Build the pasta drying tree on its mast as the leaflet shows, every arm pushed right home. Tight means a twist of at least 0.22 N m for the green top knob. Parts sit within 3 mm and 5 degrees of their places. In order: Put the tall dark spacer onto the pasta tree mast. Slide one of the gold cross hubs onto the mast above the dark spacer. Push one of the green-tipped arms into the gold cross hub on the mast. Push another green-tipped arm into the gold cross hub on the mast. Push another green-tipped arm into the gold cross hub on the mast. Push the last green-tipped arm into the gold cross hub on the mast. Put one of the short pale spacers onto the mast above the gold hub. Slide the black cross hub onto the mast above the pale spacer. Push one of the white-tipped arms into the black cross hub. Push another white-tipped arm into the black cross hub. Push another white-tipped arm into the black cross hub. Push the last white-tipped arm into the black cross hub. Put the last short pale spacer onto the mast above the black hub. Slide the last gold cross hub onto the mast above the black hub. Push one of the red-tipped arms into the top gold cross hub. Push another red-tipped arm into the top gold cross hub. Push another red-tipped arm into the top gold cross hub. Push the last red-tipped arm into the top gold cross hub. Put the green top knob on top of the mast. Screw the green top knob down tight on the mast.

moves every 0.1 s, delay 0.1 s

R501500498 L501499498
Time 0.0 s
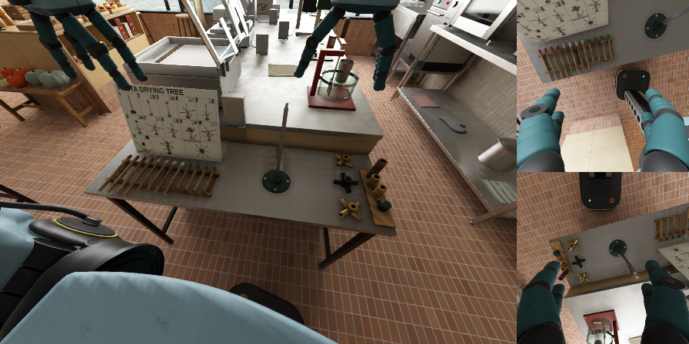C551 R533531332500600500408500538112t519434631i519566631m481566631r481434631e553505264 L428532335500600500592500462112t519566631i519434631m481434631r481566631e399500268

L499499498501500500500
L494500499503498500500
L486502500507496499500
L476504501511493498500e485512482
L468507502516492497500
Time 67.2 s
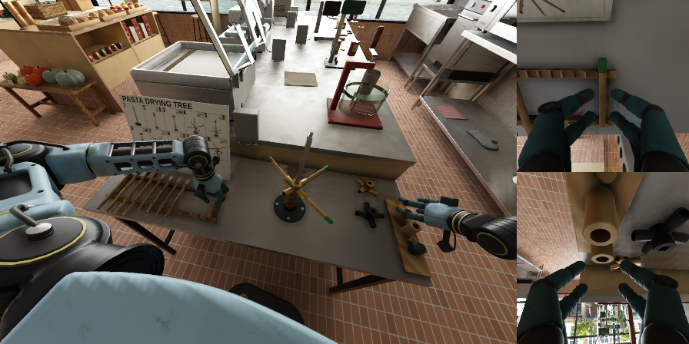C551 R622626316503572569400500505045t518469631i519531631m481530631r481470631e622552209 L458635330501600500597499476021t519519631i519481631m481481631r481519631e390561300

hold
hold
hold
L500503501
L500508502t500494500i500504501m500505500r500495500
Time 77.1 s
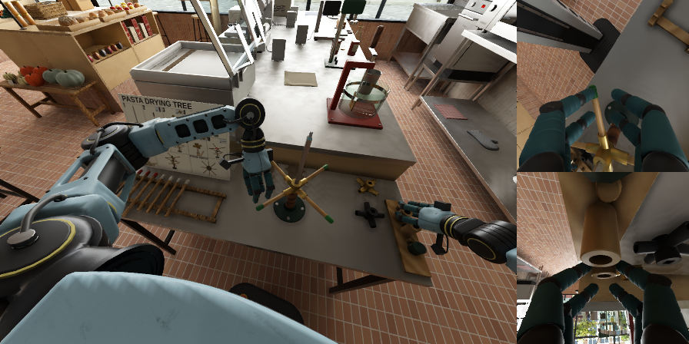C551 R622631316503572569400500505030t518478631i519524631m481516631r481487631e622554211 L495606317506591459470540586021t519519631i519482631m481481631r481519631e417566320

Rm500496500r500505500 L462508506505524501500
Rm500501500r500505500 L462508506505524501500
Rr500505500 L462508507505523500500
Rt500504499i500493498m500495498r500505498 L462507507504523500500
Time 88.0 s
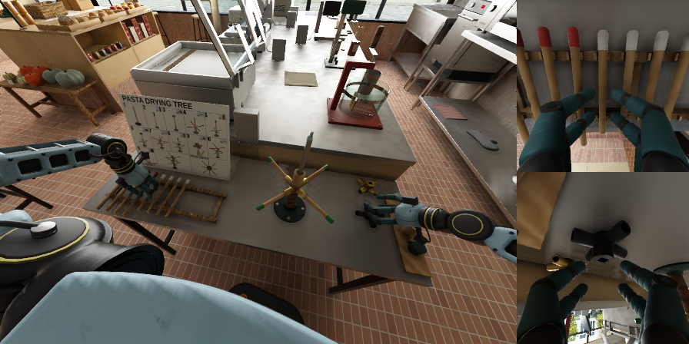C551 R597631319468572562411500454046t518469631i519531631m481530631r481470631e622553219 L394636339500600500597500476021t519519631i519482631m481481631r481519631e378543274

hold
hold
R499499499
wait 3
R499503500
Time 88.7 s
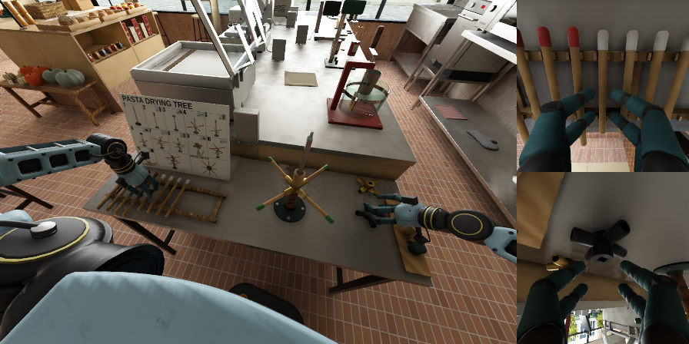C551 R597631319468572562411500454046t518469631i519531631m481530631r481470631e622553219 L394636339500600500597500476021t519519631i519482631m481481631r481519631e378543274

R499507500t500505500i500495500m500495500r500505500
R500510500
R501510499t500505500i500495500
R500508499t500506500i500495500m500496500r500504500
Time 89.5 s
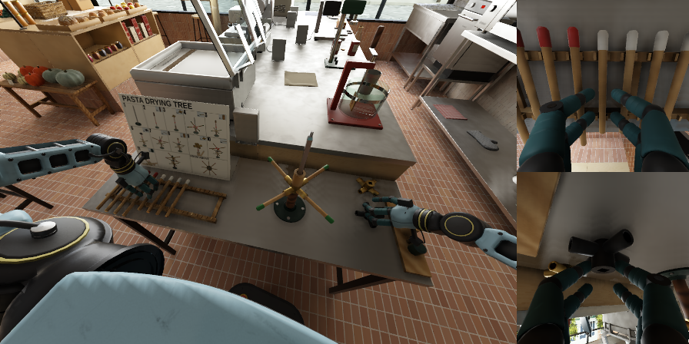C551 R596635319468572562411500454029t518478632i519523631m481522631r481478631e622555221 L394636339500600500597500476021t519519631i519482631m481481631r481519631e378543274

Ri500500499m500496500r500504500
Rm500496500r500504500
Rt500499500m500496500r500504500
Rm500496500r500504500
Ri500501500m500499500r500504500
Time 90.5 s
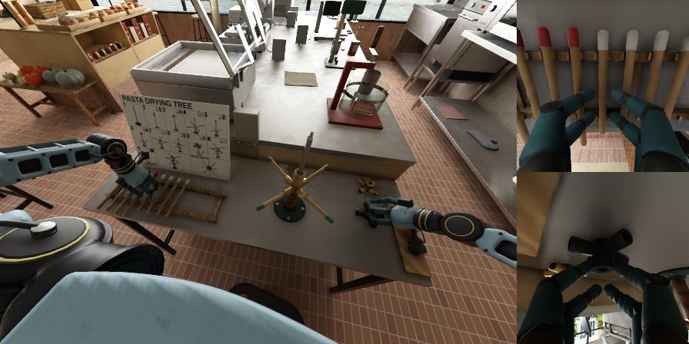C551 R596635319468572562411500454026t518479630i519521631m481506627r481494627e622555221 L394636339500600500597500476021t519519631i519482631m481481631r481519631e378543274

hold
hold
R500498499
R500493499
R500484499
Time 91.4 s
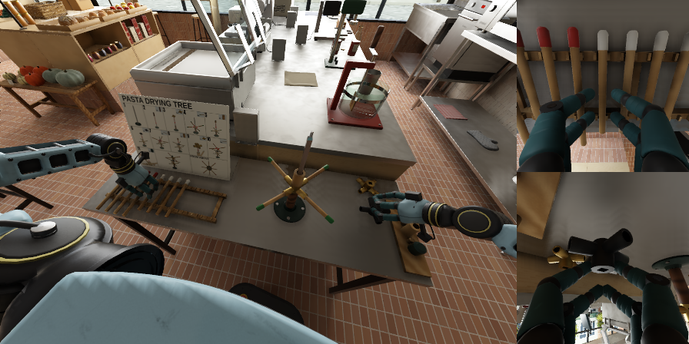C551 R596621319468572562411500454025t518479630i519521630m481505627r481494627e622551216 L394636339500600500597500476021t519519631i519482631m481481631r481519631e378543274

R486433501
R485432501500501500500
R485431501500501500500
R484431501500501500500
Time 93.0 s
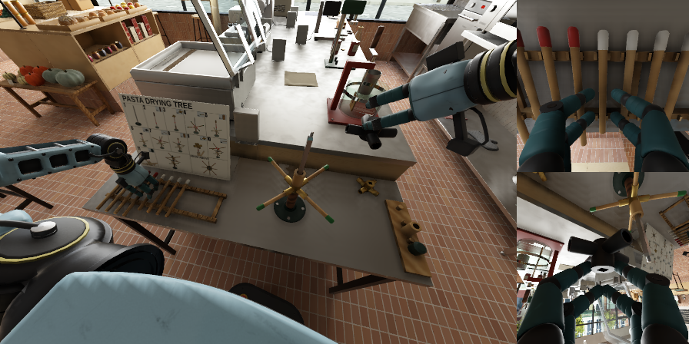C551 R549545326474573564408501461025t518479630i519521630m481505627r481494627e610517232 L394636339500600500597500476021t519519631i519482631m481481631r481519631e378543274

R437485506501501501500e466471531
R443488505501501501500e466475527
R460497503e475485519
R477506501
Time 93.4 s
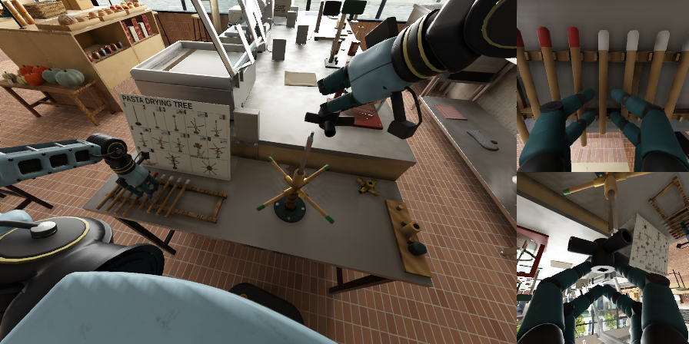C551 R529541329474572564407500462025t518479630i519521630m481505627r481494627e599508241 L395636339500600500597500476021t519519631i519482631m481481631r481519631e378543274

R492507499
R499504498
hold
hold
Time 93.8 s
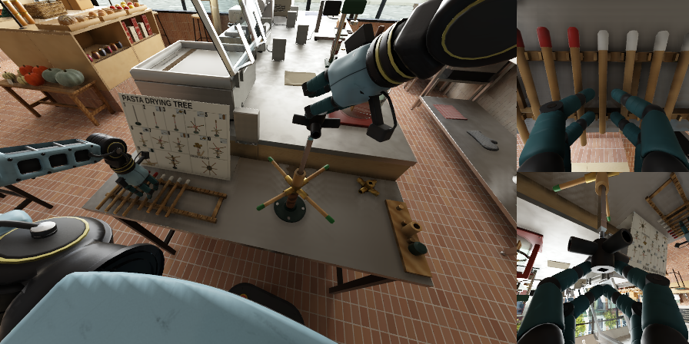C551 R526543329474572564407500462025t518479630i519521630m481505627r481494627e598508243 L394636339500600500597500476021t519519631i519482631m481481631r481519631e378543273

hold
R501500499
R502503499500501500500
R502505499500502501500
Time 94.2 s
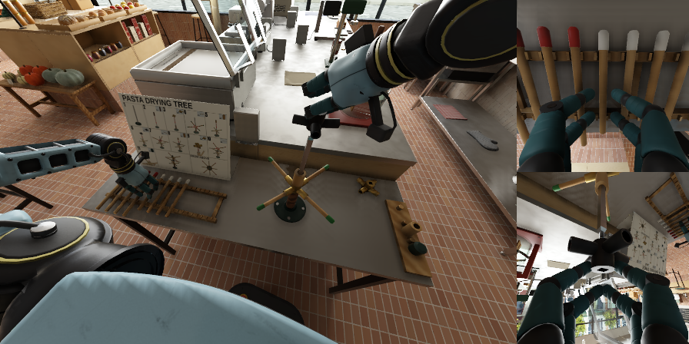C551 R527544329474572564407500463025t518479630i519521630m481505627r481494627e598508243 L395636339500600500597500476021t519519631i519482631m481481631r481519631e378543274

R501506499
R501506498
R501506498
R501506498
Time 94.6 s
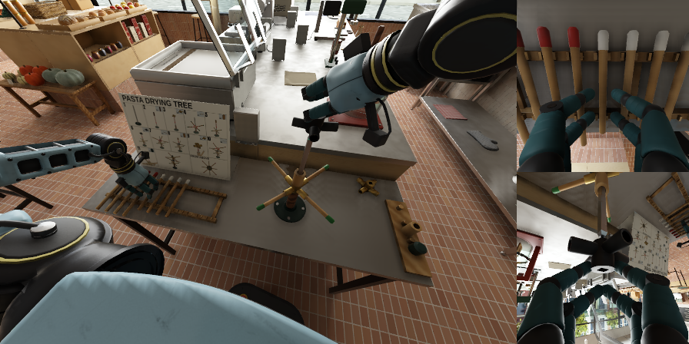C551 R527546329474572565407499464025t518479630i519521630m481505627r481494627e598508243 L394636339500600500597500476021t519519631i519482631m481481631r481519631e378543274

R501506498
R501506498
R501506498
R500507498
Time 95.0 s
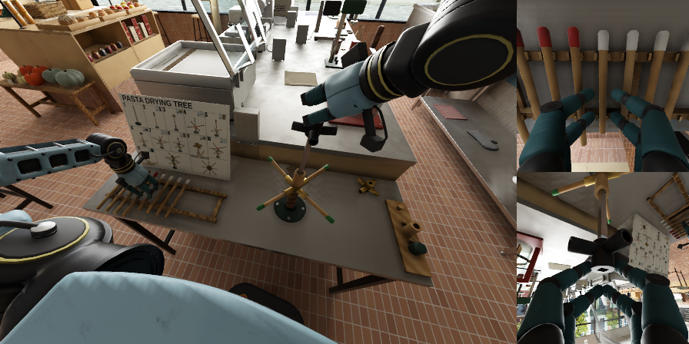C551 R527548329474572565407499464025t518479630i519521630m481505627r481494627e599509243 L394636339500600500597500476021t519519631i519482631m481481631r481519631e378543274

R500507498
R500506499
R501505499
R501506498
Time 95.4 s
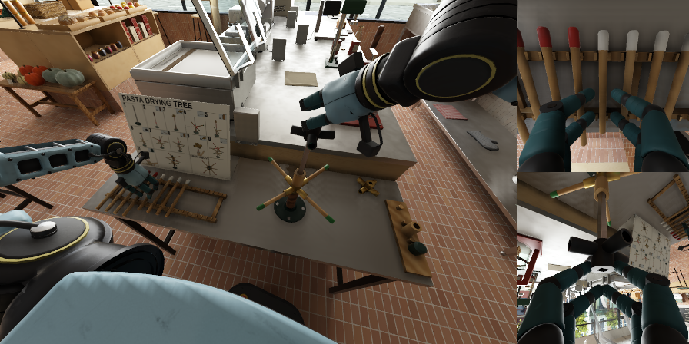C551 R527551329474572565407499464025t518479630i519521630m481505627r481494627e599509244 L394636339500600500597500476021t519519631i519482631m481481631r481519631e378543274

R501506498
R501505498
hold
hold
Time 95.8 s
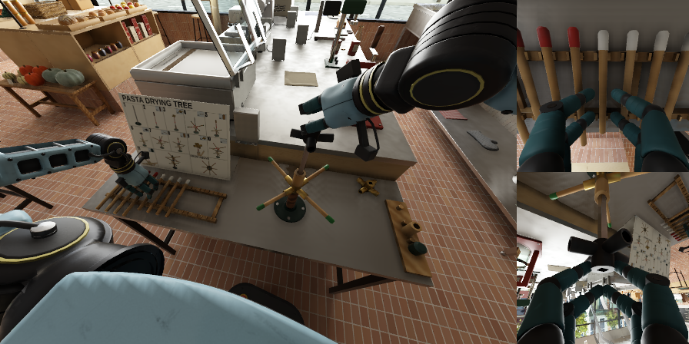C551 R527553329474572565407499464025t518479630i519521630m481505627r481494627e599510244 L394636339500600500597500476021t519519631i519482631m481481631r481519631e378543274

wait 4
R501499498
hold
hold
R501504498
R501511498e499499501
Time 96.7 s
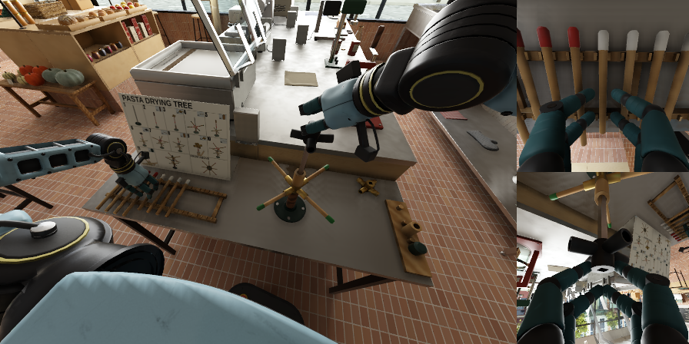C551 R527553329474572565407499464025t518479630i519521630m481505627r481494627e599510244 L394636339500600500597500476021t519519631i519482631m481481631r481519631e378543274

R501523498e499501504
R501533498e499504507
R501544498e500508510
R501549498
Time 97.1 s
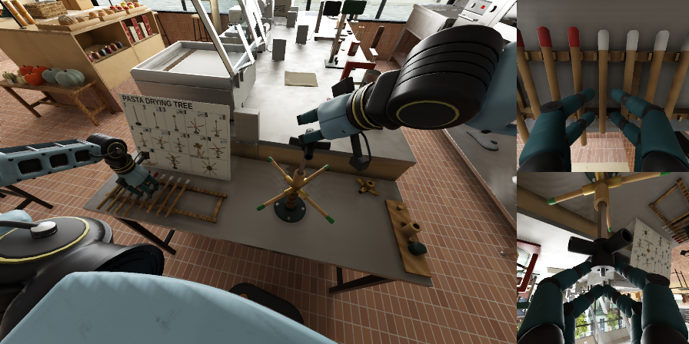C551 R527562329474572565407499464025t518480630i519521630m481505627r481494627e600512246 L395636339500600500597500476021t519519631i519482631m481481631r481519631e378544274

R501547498
R501541497
R501530498
R501519498
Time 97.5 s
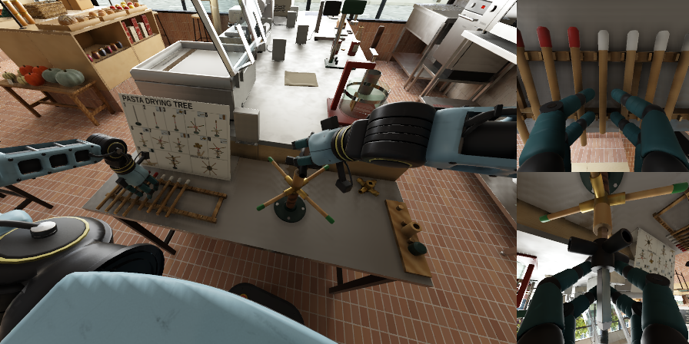C551 R527578329474572565407499464025t518480630i519521630m481505627r481494627e600516250 L395636339500600500597500476021t519519631i519482631m481481631r481519631e378543273

R501509498
hold
hold
R501500498
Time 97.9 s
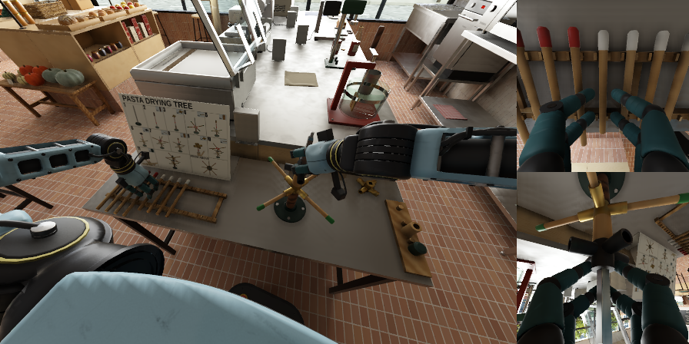C551 R527582329474572565407499464025t518480630i519521630m481505627r481494627e600517251 L395636339500600500597500476021t519519631i519482631m481481631r481519631e378543273

hold
Rt501511496i500481493m500490495r500510495
Rt500504499i500493498m500497498r500504498 L500503498
Rt500499500i500501500m500501500r500499500 L500507498t500495500i500506500m500505500r500496500
Rt500497500i500503500m500503500r500497500 L500511498
R501500499t500495500i500505500m500504500r500495500 L501511498t500495500i500506500m500505500r500496500
Rt500488500i500511500m500519502r500482502 Lt500495500i500506500m500505500r500496500
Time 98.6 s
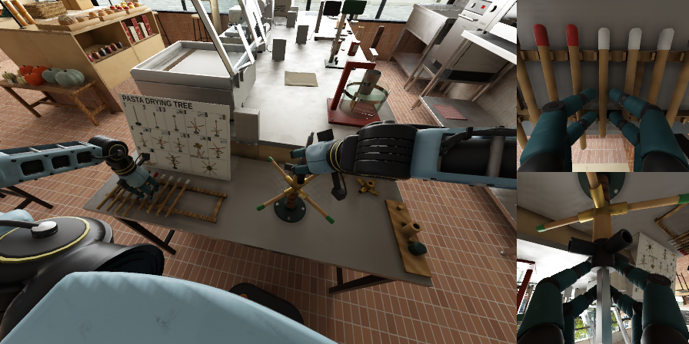C551 R527582329474572565407499464030t518477630i519523631m481508628r481492628e600517251 L394639338500600500597500476012t519515631i519486631m481485631r481516631e378544275

Rt500492500m500520503r500481503 L501503499t500495500i500506500m500505500r500496500
Rt500497501i500504501m500517503r500483503 Lt500499500i500501499m500505500r500496500
Rm500510502r500490502 Lm500499500r500496501
Rm500505501 Lt500491496i500515493m500512494r500490495
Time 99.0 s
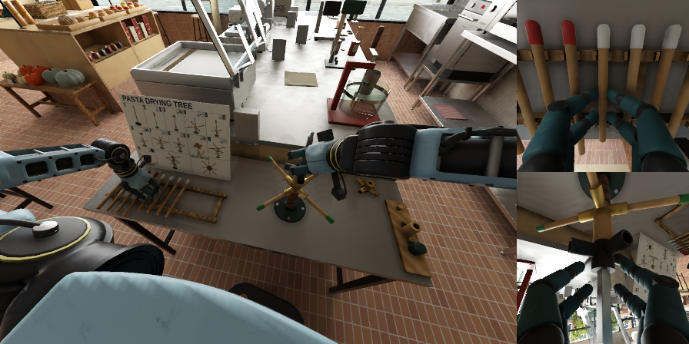C551 R527582329474572565407499464047t518469631i519532631m481526631r481474630e600517251 L394640338500600500597500476009t519513632i519487632m481488632r481513631e378544275

R501499498i500499500r500497500 L500499499t500483492i500527486m500524487r500478488
R503498493m500502500r500498500 L500493499t500477488i500535479m500533480r500470481
R506496485 L501484499500501500500t500478488
R513494473e513495478 L508471500500503500500m500531481
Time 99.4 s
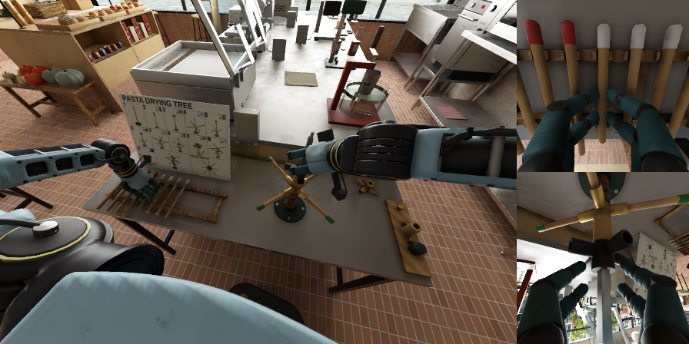C551 R527582328474572565407499464045t518470631i519531631m481530631r481470631e601517249 L394639338500600500597500476005t519511631i519490631m481490631r481511630e378544274

R521493464 L516460500500505500500m500530481e498496489
R537494466 L529454502501508500500t500479489
R551496474499499499500 L542454504501512499500
R562498483 L553459506501514499500
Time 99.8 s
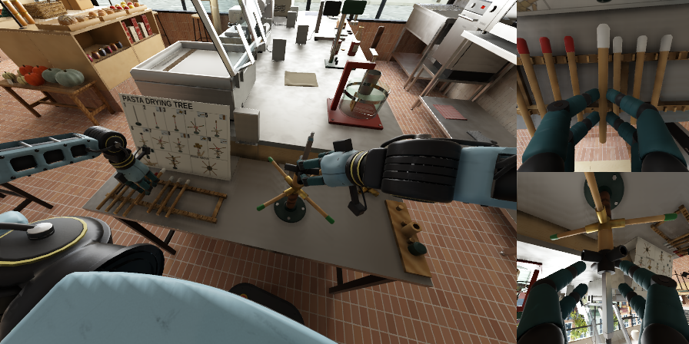C551 R536580317474571565407499464044t518470631i519530631m481531631r481470631e611519235 L401626339500600501595500469005t519511630i519490631m481490630r481511630e378543272

R566500487499498500500e531538442 L559465507500515500500
R567500489e526544443 L561470507500515500500
R567500489500498500500e519547446 L562472507501515499500
R568500489e511544451 L563472507501515499500
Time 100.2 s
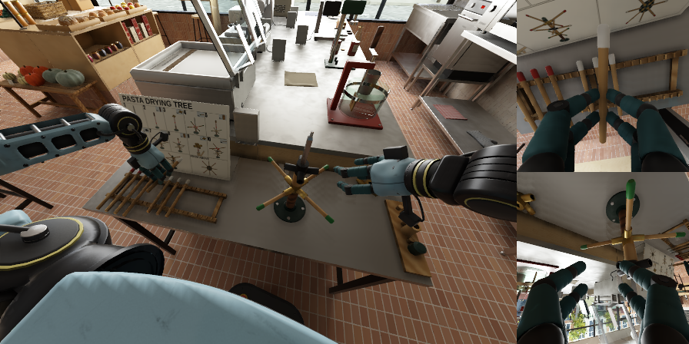C551 R558579313473572564408499462044t518470631i519530631m481531631r481470631e620533214 L421614342500600501588500452005t519511630i519490631m481490630r481511630e379546279

R568500489500499499500 L563472506501516499500
R569500490500499499500 L563472507501515499500
R569500490 L563472507501515499500
R568500490499499499500 L563472507501515499500
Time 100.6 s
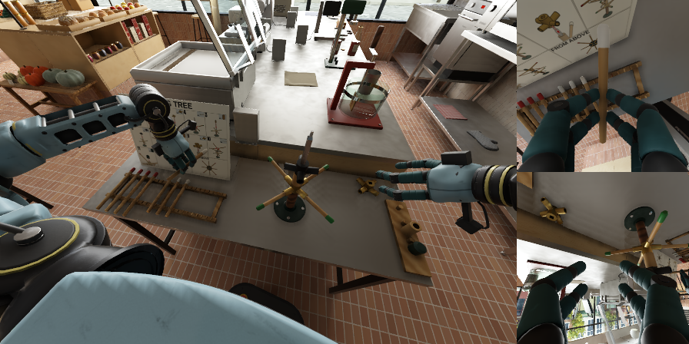C551 R582579309472571564408500460044t518470631i519530631m481531631r481470631e621545200 L443604345502600503577500437005t519511630i519490631m481490630r481511630e386553295

R568500489499499499500 L562472507500515499500
R568500489 L562473507500515499500e542507546
R568501489500499500500 L562473507501515499500e547505543
R567503490500498500500 L562472507501515499500e551499540
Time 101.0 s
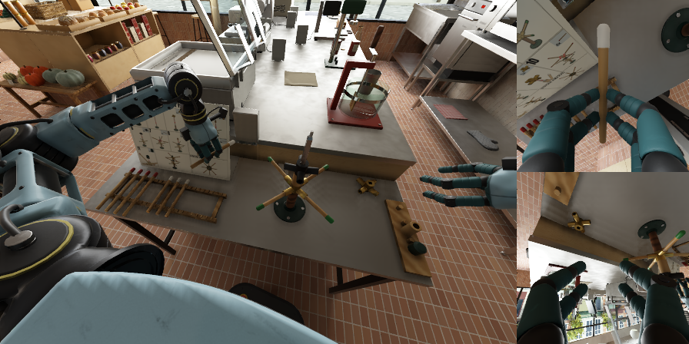C551 R605579306471572563409500459044t518470631i519530631m481531631r481470631e619550195 L465594347503600502564500424005t519511630i519490631m481490630r481511630e401556311

R564509490 L562472506501515498500
R551526492500498499500 L562473506501515498500e553485530
R535543494e501500503 L562473506501515498500e553475524
R511555497500499499500e501502504 L562474506501515499500e555472519
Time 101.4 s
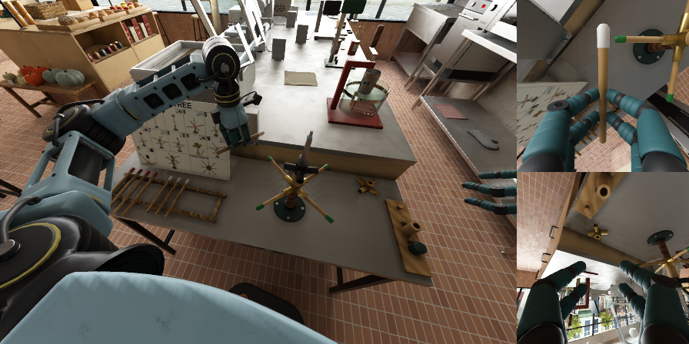C551 R626584303469572562410499456044t518470631i519530631m481531631r481470631e619550195 L487584349505600502549499413005t519511630i519490631m481490630r481511630e419552322

R493560499500499499500e501505504 L562475506501515498500e556471515
R482561501 L563479505502515498500e560475510
R480560502500499499500 L564483504502515498500
R484556501 L565489502501515498500
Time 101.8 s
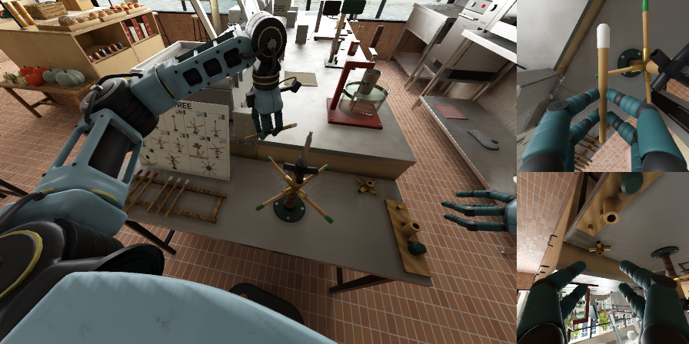C551 R624606303468572562411500455044t518470631i519530631m481531631r481470631e620551197 L510576352505600501532499405005t519511630i519490631m481490630r481511630e440543326

R489551500e503505515 L566494499501516498500i500532480r500470481
R494539499 L566497493501516497500
R497527499 L564499485501517497500
R498514499 L559499473501517497500
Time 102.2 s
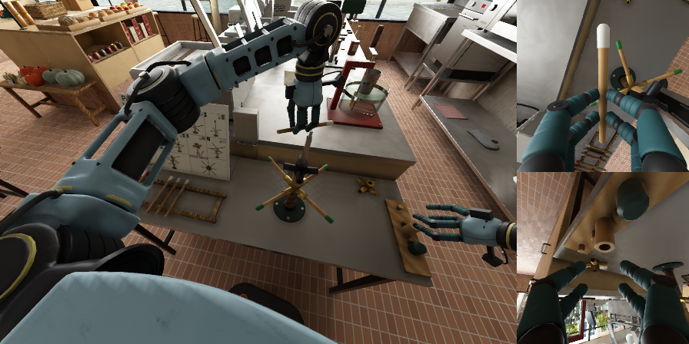C551 R621622303468572562411500454044t518470631i519530631m481531631r481470631e620552201 L533574350507600500514499401005t519511630i519489631m481490630r481511630e463540323

L552500461501517497500
L543500450501516497500
L535501444501515498500
L528505443500514498500
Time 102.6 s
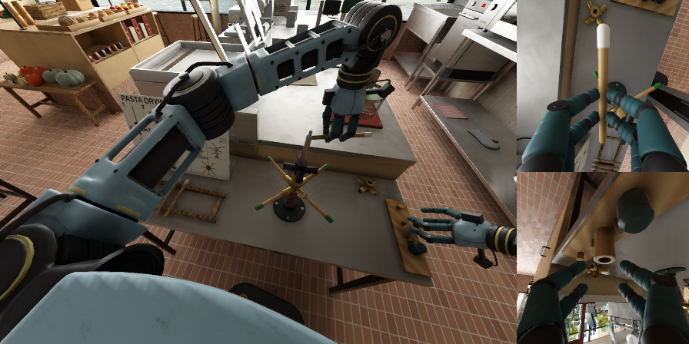C551 R621625303468572562411500454044t518470631i519530631m481531631r481470631e620552202 L552574337509600499493500400005t519511630i519489631m481490630r481511630e476539318

L522511448500513498500
L510521464499509498500
L499528482500505499500
L492528495
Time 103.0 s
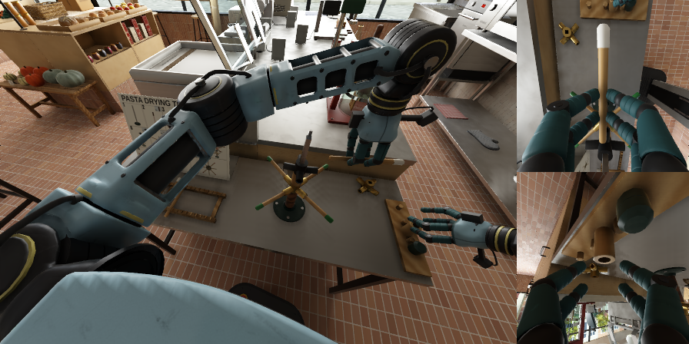C551 R621625304468572562411500454044t518470631i519530631m481531631r481470631e620552202 L559578320510599498479500402005t519511630i519489631m481490630r481511630e478542317

L491523500
L494513500
hold
L498501499499500500500
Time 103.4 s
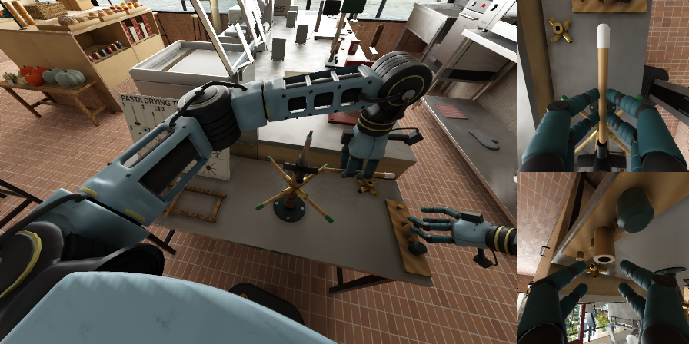C551 R621625303468572562411500454044t518470631i519530631m481531631r481470631e620552202 L557586320510599498479500402005t519511630i519489631m481490630r481511630e476546319

hold
hold
hold
hold
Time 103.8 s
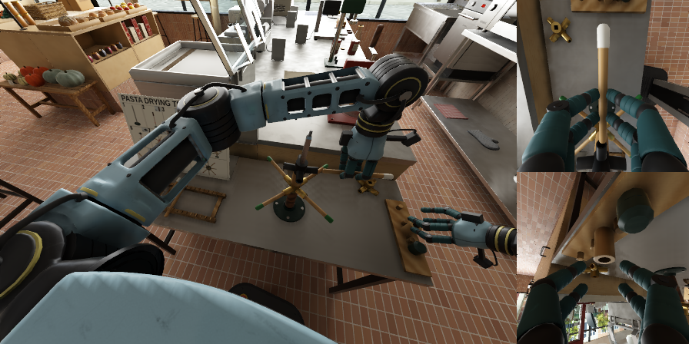C551 R621625303468572562411500454044t518470631i519530631m481531631r481470631e620552202 L557586320510599497479500402005t519511630i519489631m481490630r481511630e475546319

R498499499 L498500500
R496498500 L497500500
hold
L497499500
hold
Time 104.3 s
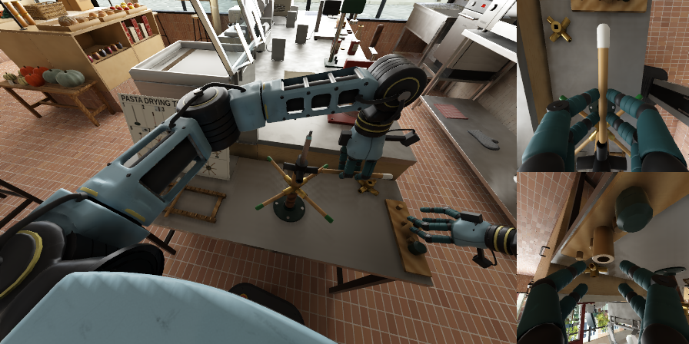C551 R620624304468572562411500454044t518470631i519530631m481531631r481470631e620552202 L556586320510599497479500402005t519511630i519489631m481490630r481511630e475546319

hold
hold
L497500500
L495502501500501499500
L493502502i500532481r500470480
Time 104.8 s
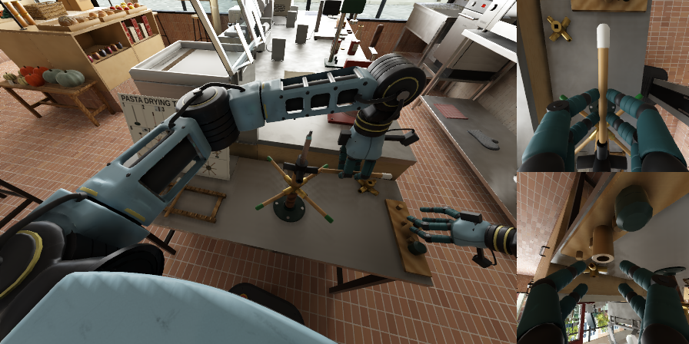C551 R620624304468572562411500454044t518470631i519530631m481531631r481470631e620552202 L556586320510599497478500402005t519511630i519489631m481490630r481511630e474546319

L492502502
L492501501
L492500500
L492500501
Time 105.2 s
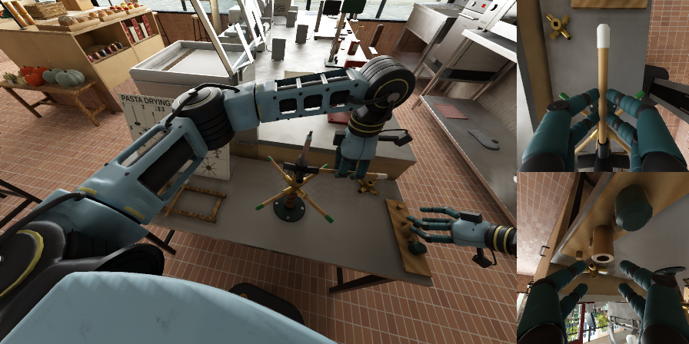C551 R620624304468572562411500454044t518470631i519530631m481531631r481470631e620552202 L553587321511599497478500403005t519511630i519489631m481489631r481511630e472547321

L492500501
L491500501
L491500501
L492500501
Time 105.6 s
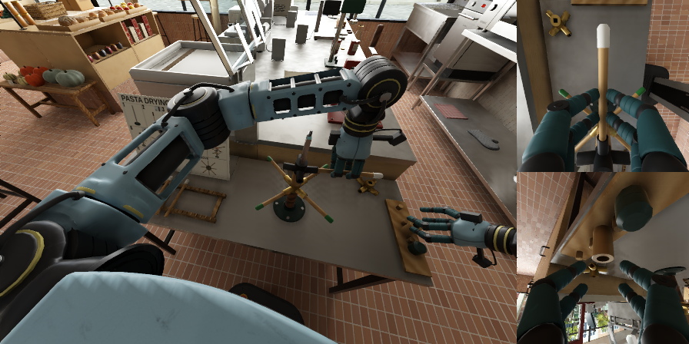C551 R620624304468572562411500454044t518470631i519530631m481531631r481470631e620552202 L551587322511599497478500403005t519511630i519489631m481489631r481511630e469547322

L492500501
L492500501
L492500501
L492500501
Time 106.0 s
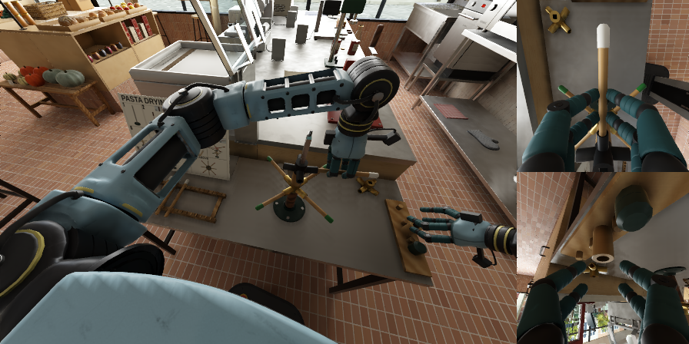C551 R620624304468572562411500454044t518470631i519530631m481531631r481470631e620552202 L549588322511599497478500403005t519511630i519489631m481489631r481511630e467547323

L491500501
L491500501
L492500500
L492500501
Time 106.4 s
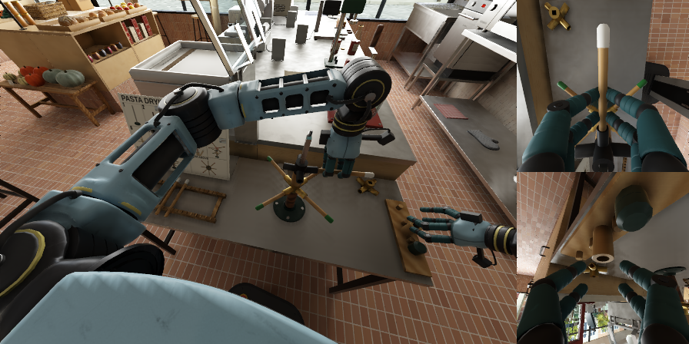C551 R620624304468572562411500454044t518470631i519530631m481531631r481470631e620552202 L546588323511599497478500403005t519510630i519489631m481489631r481511630e465548324

L491500501
L498499499
L499499500
hold
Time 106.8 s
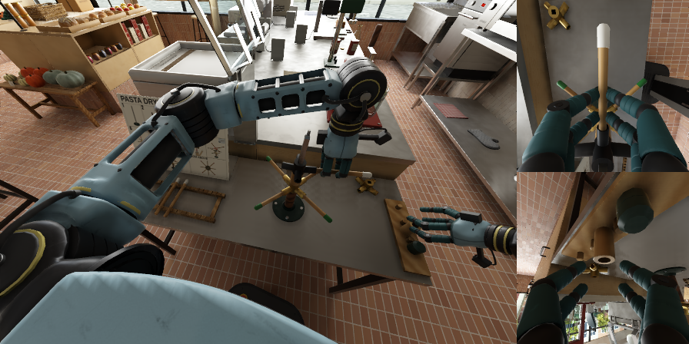C551 R620625304468572562411500454044t518470631i519530631m481531631r481470631e620552202 L546588323511599497478500403005t519511630i519489631m481489631r481511630e464548324

hold
hold
hold
Lt500483492i500527486m500525486r500475485
Lt500494498i500511496m500510496r500490496
